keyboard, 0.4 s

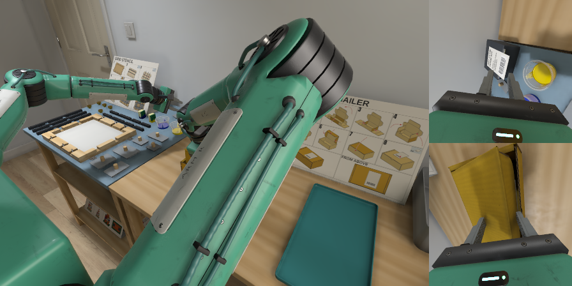R -17 458 620, 21 94 27, -56 34 -75, 65. L -184 431 1031, 53 58 62, -36 82 -45, 30. Base. Camera 562, -1 53 85, 100 2 0

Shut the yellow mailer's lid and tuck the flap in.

R> a2 f3 s1 k6 j4 z5 L> z25
